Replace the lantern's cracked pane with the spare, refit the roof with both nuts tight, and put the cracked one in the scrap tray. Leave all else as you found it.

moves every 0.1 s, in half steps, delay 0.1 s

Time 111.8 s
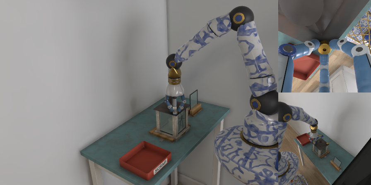C524 R533652533500600500579500439021t500481647i516509646m483509647e595543509

R501500499500500500500t500497500i503502500m497502500
hold
R500498500500518500500t500498500i502501500
R500492500500564500500m499501500
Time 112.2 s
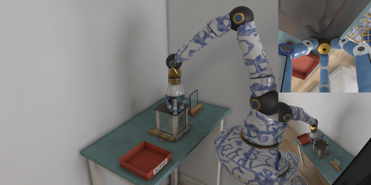C524 R533652533500600500580500440027t500478647i518511646m481510647e595543509

R500490500500602500500t500499500i501500500
R500492500500614500500
R500494500501616499500
R500496500500616497500
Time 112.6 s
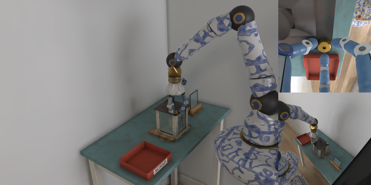C524 R533650533500600500526500403029t500477647i520511646m480511647e594542505

R500500500499614499500
R500500500500614500500
R500500500501616499500
R500500500501616499500
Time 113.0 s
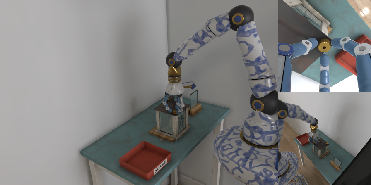C524 R533650533500600500433500425030t500477647i520511646m480511647e592541501

R500500500500616500500
R500500500500614500500
R500500500500616500500
R500500500500614500500
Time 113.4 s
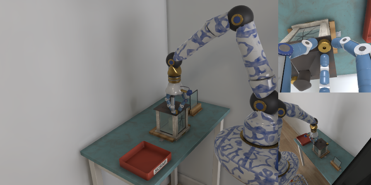C524 R533650533500600500400500494030t500477647i520511646m480511647e591541500

R500498500500616500500
R501498501499616499500
R501500501499616499500
R500500500500614500500
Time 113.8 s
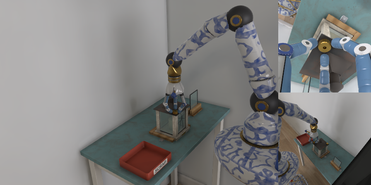C524 R533650533500600500432500573030t500477647i520511646m480511647e589541497

R500500500501614499500
R500500500501616499500
R499500501500616500500
R500498500500614500500
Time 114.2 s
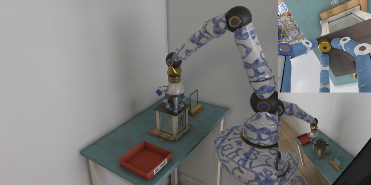C524 R533650533500600500513500599030t500477647i520511646m480511647e588541495

R501500501501614499500
R500504500501616499500
R500506500500616500500
R500508500500614500500
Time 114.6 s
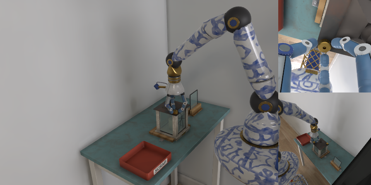C524 R533650533500600500585500552030t500477647i520511646m480511647e586541493

R500508500501614499500t500504500i496498500m504498500
R500504500501616499500t500505500e494502494
R501502499501580499500t500505500i496498500m504497500
R503500500500488500500t500505500i496498500m505497500
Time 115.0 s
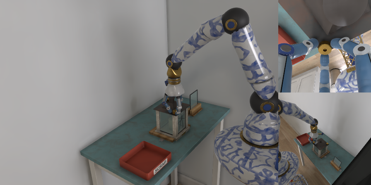C524 R533652533500600500592500461023t500480647i517510647m483510647e584542491

R500500500500414500500t500503500i496498500m505497500
R500498500500386500500t500502499i498499499m502499499
R500498500499382501500t500506497i493495496m509496495
R500500500499384501500t500511495i487491492m515493491
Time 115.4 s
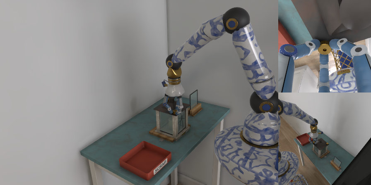C524 R533651533500600500600500509020t500482647i516510647m484508648e585542492

R500500500500384500500t500513493i484489490m518492489
R500498500500384500500t500512494m518493490
R500498500499384501500m517493491
R500498500499384501500
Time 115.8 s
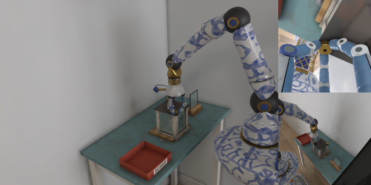C524 R533652533500600500546500589017t500484646i515509646m485507646e587542496

R500498500499384501500i484491491
R500498500500386500500
R500498500500386500500
R500498500499384501500
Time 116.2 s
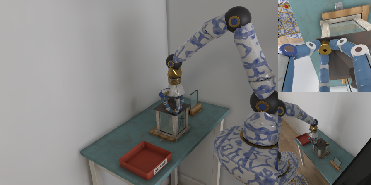C524 R533652533500600500461500592017t500484646i515509646m485507646e589542498

R500498500499384501500
R500498500500384500500i485490491m518494491
R499498499500384500500
R499498499499386501500
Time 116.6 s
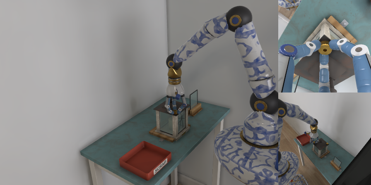C524 R533652533500600500408500538017t500484646i515509646m485507646e590542500

R500498500499384501500
R500498497500382500500
R500498497500386500500
R501498499500384500500
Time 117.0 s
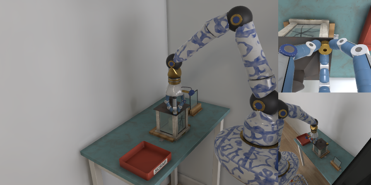C524 R533652533500600500418500443017t500484646i515508646m485508646e592542503

R501498499500384500500
R501498499500386500500
R501496499499384501500
R501496499499384501500
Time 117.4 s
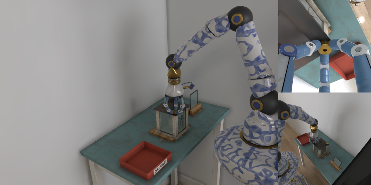C524 R533652533500600500480500402017t500484646i515508646m485508646e593542506

R501498499500386503500t500507497i490495495m511496495
R500498500501384501500t500501499i498499499m502499499
R500496500500404500500t500499500i501500500m499500500
R501498501500448500500t500498500i501500500m499501500
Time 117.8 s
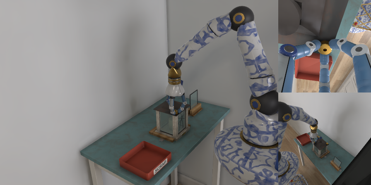C524 R533652533500600500564500423018t500483646i516509646m485508646e595543509

Rt500498500i501500500m499501500
Rt500497500i502501500m499502500
Rt500497500i503502500m498502499
Rm498502499
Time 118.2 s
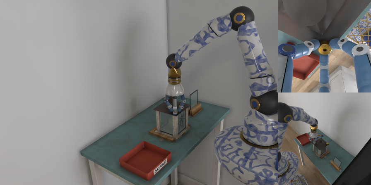C524 R533651533500600500580500439023t500481646i517509647m482509647e596543510

R499498499500518500500
R500492497500564500500t500499500
R501490499500600500500t500499500
R500492500500614500500t500499500
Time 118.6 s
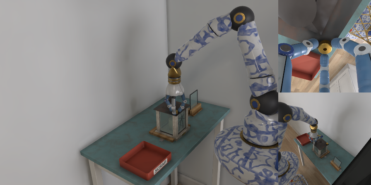C524 R533651533500600500565500424028t500478646i520511647m481511646e596543509

R500494500499614499500t500499500
R500496500499616499500
R500498500501616499500
R500500500501616499500
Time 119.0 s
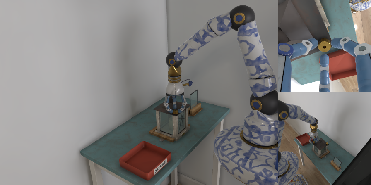C524 R533649533500600500483500402029t500477646i520511647m480511646e594542504

R500500500500614500500
R501500501500616500500
R501500501499614499500
R500500500499614499500
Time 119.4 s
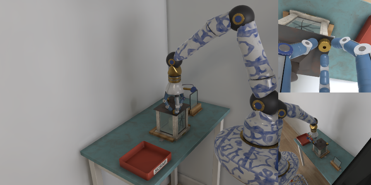C524 R533649533500600500412500452029t500477646i520511647m480511646e592541501

R499500501500616500500
R500500500501616499500
R500500500501616499500
R500500500500616500500
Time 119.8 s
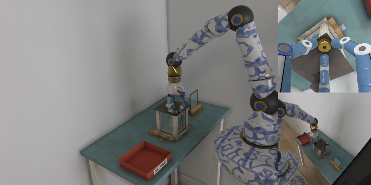C524 R533650533500600500407500536029t500477646i520511647m480511646e591541499

R500498500500614500500
R500498500500614500500
R500500500500616500500
R500500500500616500500
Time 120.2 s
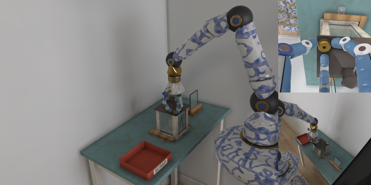C524 R533649533500600500470500595029t500477646i520511647m480511646e589541497

R500500500501616499500
R500500500501614499500
R500500500500616500500
R500502500500614500500
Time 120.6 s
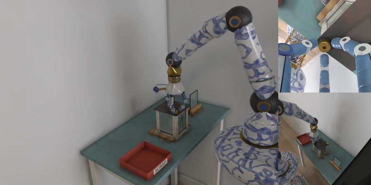C524 R533649533500600500555500584029t500477646i520511647m480511646e588541494

R500506500500616500500
R500510500500616500500
R501508501501614499500t500503500i496498500m503499500
R500504500501614499500t500504501m503498501e494502494
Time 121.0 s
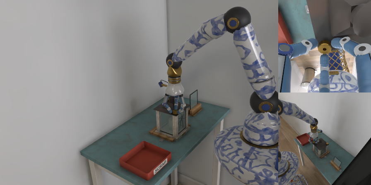C524 R533651533500600500599501510029t500477646i520511647m480511646e586541492

R501500499500578500500i496498500
R501500499500490500500t500504500i496497500m504498500
R500500500500414500500t500506500i496497500m505497500
R499500501500386500500i499500500m505497500
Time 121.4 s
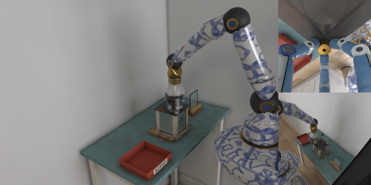C524 R533651533500600500597500476021t500481647i516509647m484509647e585542493

R500498500500384500500t500503498i495497497m506498497
R500500500500386500500t500507496i489494494m513494493
R501500501499386501500t500512493i483490490m519491489
R501498501499384501500
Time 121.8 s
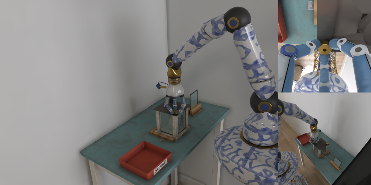C524 R533651533500600500586500551019t500483647i515509647m484508647e586542494

R500498500500384500500t500512494m518492490
R500498500500384500500m518493490
R500498500499384501500
R500498500499384501500
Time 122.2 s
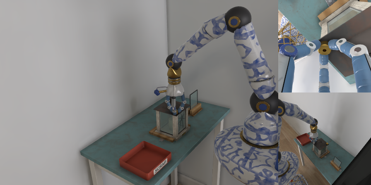C524 R533651533500600500504500600017t500484646i514508646m484508647e588542497

R500498500500386500500
R500498500500384500500
R499498501499384501500
R499498501499384501500
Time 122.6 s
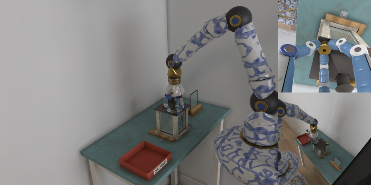C524 R533651533500600500425500567017t500483646i514508646m484508646e590542500

R500498500500384500500
R500498500500384500500
R500498500500386500500
R500498500500384500500i484493491m518493490
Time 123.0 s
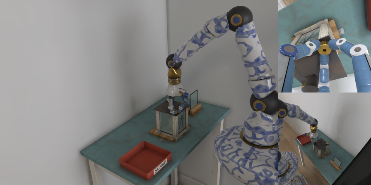C524 R533651533500600500400500495017t500483646i515507646m485508646e591542501

R500498500499386501500
R500498500499386501500
R500498500500384500500
R500498500500384500500
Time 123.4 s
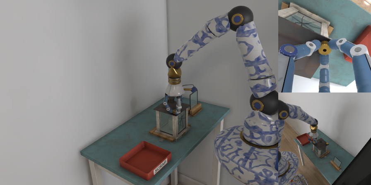C524 R533651533500600500440500420017t500484646i515508646m485508646e593542504

R500498500500386503500
R500498500500384503500
R500496497500386500500t500507497i489496495m511496495e513504524
R500496497500384500500t500501499i498499499m502499499
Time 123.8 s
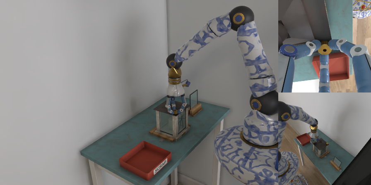C524 R533651533500600500535500406017t500484646i515508646m485508646e596543509

R501498499499402501500t500499500i501500500m499500500
R501498499500448500500t500499500i501500500m499501500
R500498500500486500500t500499500i502501500m499501500
Rt500498500i502501500m499502500
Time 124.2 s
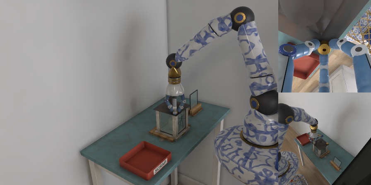C524 R533651533500600500579500439021t500481647i516509647m483508647e597544512

Rt500496500i504503500m497502500
Rt500496500m497502500
R500498500500520500500
R500494500500564500500
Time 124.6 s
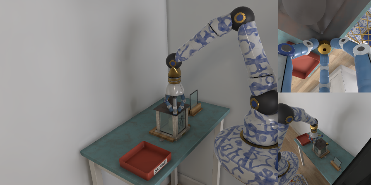C524 R533651533500600500579500439028t500478647i519511647m481510647e597544512

R500490500500596500500m500501500
R500492500501606499500
R500494500501608499500
R500496500500608500500
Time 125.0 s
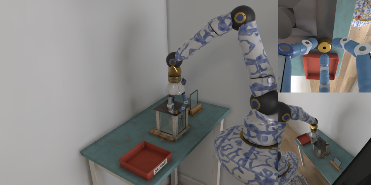C524 R533650533500600500528500404031t500477647i520512647m480512647e596542508

R500500500500606500500
R500500500499608499500
R500500500499610499500
R501500501501608499500
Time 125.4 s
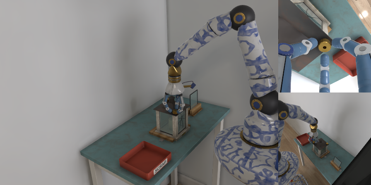C524 R533649533500600500448500414031t500477647i520512647m480512647e594542504

R501500501501608499500
R500500500500608500500
R500500500500608500500
R500502500499606499500
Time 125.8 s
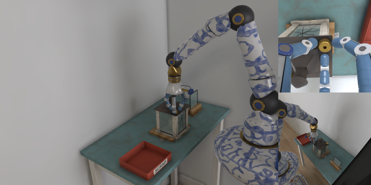C524 R533649533500600500402500481031t500477647i520512647m480512647e592541501

R500506500500606500500
R500508500500608500500
R500508500500608500500t500505500i495497500m505497500
R500504500500608500500
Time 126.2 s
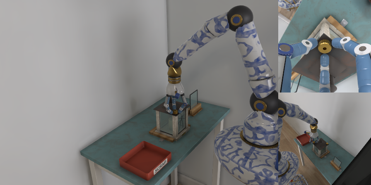C524 R533651533500600500419500559031t500477647i520512647m480512647e590541499

R500500500500568500500t500505500
R500500500500478500500t500505500i495497500m505497500
R500500500500414500500t500501500i495497500m505497500
R500500500500394500500t500503499i496497498m504498498
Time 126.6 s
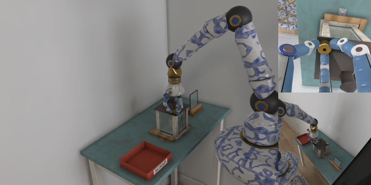C524 R533651533500600500447500585021t500481647i516510647m484509647e589541499

R500500500500392500500t500508496i491493494m510495494
R500500500500392500500t500513494i485490490m516493490
R501498499500390500500t500514493i483489489m518492489
R501498499499392501500i484489490m517492491
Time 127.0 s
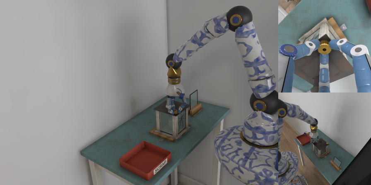C524 R533651533500600500402500519018t500483647i515509647m485507647e591542501

R501498499499392501500t500512494
R500498500500392500500
R500498500500392500500m517493490
R500498500500394500500
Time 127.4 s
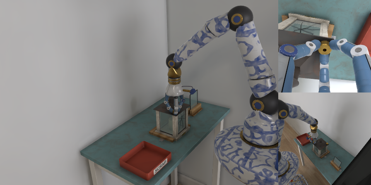C524 R533651533500600500426500433017t500483646i514510647m486507647e593542504

R503496500501392501500e514502517
R501496499500392503500
R500496500499392501500
R500494500500392500500
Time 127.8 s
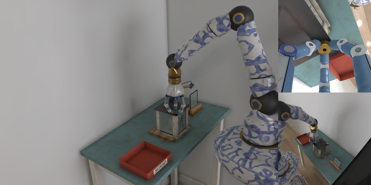C524 R533651533500600500489500401017t500483646i515509647m486508646e595542507

R500494500501392501500
R500494500499392501500
R500498500499412501500i484488490m515493492
R500500500500454500500
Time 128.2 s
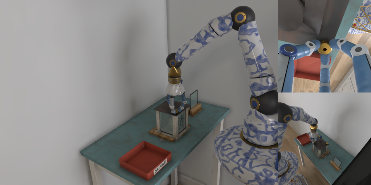C524 R533650533500600500566500425017t500483646i516509647m487508646e597543511

hold
hold
hold
R500482500i482490490m513492493
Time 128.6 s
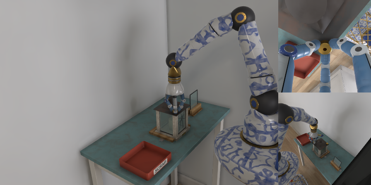C524 R533650533500600500580500440017t500483646i516508647m488509645e598544512

R500464497500506500500
R503464486500522500500
R499472472500542500500
R499484458500564500500
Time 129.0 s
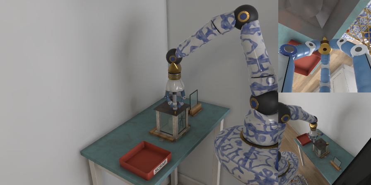C524 R533645532500600500575500434017t500483646i516509647m488509646e599542508

R500494448499580499500
R500500445499586499500
R499506446500586500500
R499512452500588500500m513491493
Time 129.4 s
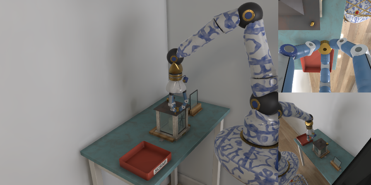C524 R533643521500600500528500404017t500483646i516509647m488509646e599539499

R501518459499590499500
R499526469499590499500
R500534477499588499500i482489489
R500544486500586500500
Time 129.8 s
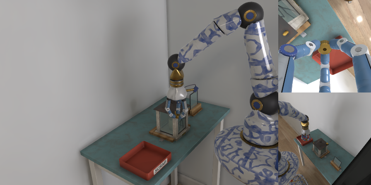C524 R533647512500600501461501408017t500483646i516509647m487508646e597538495

R501550493500588500500
R501554496500588500500
R500556500500588500500
R500558500500588500500
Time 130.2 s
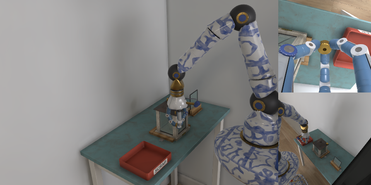C524 R533658510500600500412500452017t500483646i516509647m487508646e591541498

R501558499500588500500
R500558500500588500500
R501558501501582501500
R500562500501554501500
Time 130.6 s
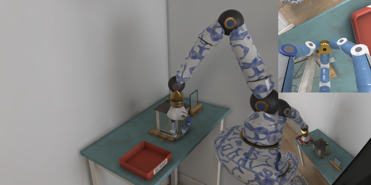C524 R532671510501600500402501518017t500483646i516509647m487508646e581545501

R501564499500524500500
R500556500500508500500
R500544500
R501530499
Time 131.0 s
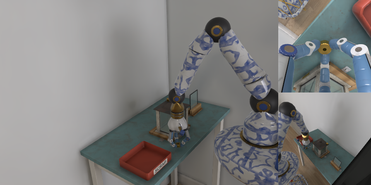C524 R532685510501600500410501543017t500483646i516509646m487508646e571551503

R503518500
R501506501
hold
R500500500
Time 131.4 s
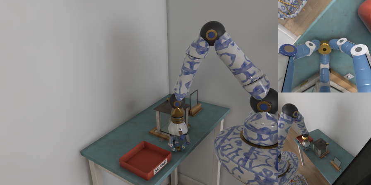C524 R533690510500600500410500543017t500483646i515508646m487508646e567554503

hold
Rt501513494m513492493
R500502500
R500506500
